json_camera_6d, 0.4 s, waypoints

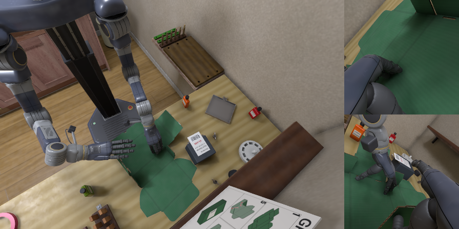R -265 167 797, 30 33 89, 93 -30 -20, 96, tips 17 21 106, 27 143 96, 4 153 102, -18 145 98, -38 123 85. L -118 161 955, -6 45 89, -38 -84 40, 96, tips 14 14 122, 20 -100 126, 3 -108 123, -12 -104 122, -28 -102 104. Base. Camera 953, 7 -42 -90
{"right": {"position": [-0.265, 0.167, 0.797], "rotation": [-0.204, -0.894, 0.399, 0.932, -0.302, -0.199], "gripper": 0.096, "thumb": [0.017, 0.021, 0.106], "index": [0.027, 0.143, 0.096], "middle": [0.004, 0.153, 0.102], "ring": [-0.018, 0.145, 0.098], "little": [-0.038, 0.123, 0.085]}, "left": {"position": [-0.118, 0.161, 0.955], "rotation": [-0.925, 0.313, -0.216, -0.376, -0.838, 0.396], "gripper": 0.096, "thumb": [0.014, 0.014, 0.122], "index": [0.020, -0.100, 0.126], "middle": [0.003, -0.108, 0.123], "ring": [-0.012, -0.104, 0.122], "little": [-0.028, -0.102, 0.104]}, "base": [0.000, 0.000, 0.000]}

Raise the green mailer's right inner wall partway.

{"right": {"position": [-0.287, 0.186, 0.790], "rotation": [-0.203, -0.895, 0.398, 0.933, -0.300, -0.198], "gripper": 0.096, "thumb": [0.016, 0.022, 0.106], "index": [0.027, 0.143, 0.097], "middle": [0.004, 0.153, 0.103], "ring": [-0.018, 0.145, 0.098], "little": [-0.038, 0.123, 0.085]}, "left": {"position": [-0.124, 0.167, 0.980], "rotation": [-0.927, 0.306, -0.218, -0.368, -0.854, 0.367], "gripper": 0.088, "thumb": [0.015, 0.001, 0.126], "index": [0.020, -0.099, 0.127], "middle": [0.004, -0.102, 0.126], "ring": [-0.012, -0.104, 0.121], "little": [-0.028, -0.103, 0.103]}, "base": [0.000, 0.000, 0.000]}
